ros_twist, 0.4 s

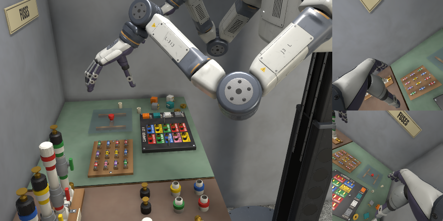R 456 -265 338, 0 0 -100, 100 0 0, 96, tips 15 -12 123, 21 106 124, 4 106 125, -13 107 122, -28 104 102. L 620 81 299, 0 0 -100, -100 0 0, 96, tips 15 12 123, 21 -106 124, 4 -106 125, -13 -107 122, -28 -104 102. Base. Camera 554 905 629, -10 -88 -46, -99 11 0

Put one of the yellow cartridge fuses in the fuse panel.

right_twist: {linear: {x: 0.000, y: 0.000, z: 0.000}, angular: {x: 0.00, y: 0.00, z: 0.00}}
right_gripper: {position: 0.086}
right_thumb: {thumb_x: 0.000, thumb_y: 0.000, thumb_z: 0.000}
right_index: {index_x: -0.010, index_y: 0.000, index_z: 0.000}
right_middle: {middle_x: 0.000, middle_y: -0.111, middle_z: -0.038}
right_ring: {ring_x: 0.000, ring_y: -0.105, ring_z: -0.015}
right_little: {little_x: 0.005, little_y: -0.060, little_z: 0.018}
left_twist: {linear: {x: 0.000, y: 0.000, z: 0.000}, angular: {x: 0.00, y: 0.00, z: 0.00}}
left_gripper: {position: 0.096}
left_thumb: {thumb_x: 0.000, thumb_y: 0.000, thumb_z: 0.000}
left_index: {index_x: 0.000, index_y: 0.000, index_z: 0.000}
left_middle: {middle_x: 0.000, middle_y: 0.000, middle_z: 0.000}
left_ring: {ring_x: 0.000, ring_y: 0.000, ring_z: 0.000}
left_little: {little_x: 0.000, little_y: 0.000, little_z: 0.000}
cmd_vel: {linear: {x: 0.000, y: 0.000}, angular: {z: 0.000}}
